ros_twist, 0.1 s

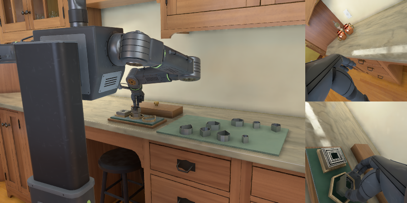R 474 31 80, 0 0 -100, 93 38 0, 40, tips 12 13 104, 20 66 105, 5 66 105, -9 37 47, -18 35 42. L 269 541 200, 0 0 -100, -71 -70 0, 81, tips 13 10 103, 18 -89 104, 3 -90 105, -11 -90 102, -24 -88 86. Base. Camera -660 -617 403, 88 42 -22, 43 -90 -3

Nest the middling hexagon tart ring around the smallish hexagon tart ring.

right_twist: {linear: {x: 0.004, y: -0.010, z: -0.018}, angular: {x: -0.13, y: -0.03, z: -0.09}}
right_gripper: {position: 0.025}
right_thumb: {thumb_x: 0.000, thumb_y: 0.000, thumb_z: 0.000}
right_index: {index_x: 0.000, index_y: 0.000, index_z: 0.000}
right_middle: {middle_x: 0.000, middle_y: 0.000, middle_z: 0.000}
right_ring: {ring_x: 0.000, ring_y: 0.000, ring_z: 0.000}
right_little: {little_x: 0.000, little_y: 0.000, little_z: 0.000}
left_twist: {linear: {x: 0.000, y: 0.000, z: 0.000}, angular: {x: 0.00, y: 0.00, z: 0.00}}
left_gripper: {position: 0.081}
left_thumb: {thumb_x: 0.000, thumb_y: 0.000, thumb_z: 0.000}
left_index: {index_x: 0.000, index_y: 0.000, index_z: 0.000}
left_middle: {middle_x: 0.000, middle_y: 0.000, middle_z: 0.000}
left_ring: {ring_x: 0.000, ring_y: 0.000, ring_z: 0.000}
left_little: {little_x: 0.000, little_y: 0.000, little_z: 0.000}
cmd_vel: {linear: {x: 0.000, y: 0.000}, angular: {z: 0.00}}
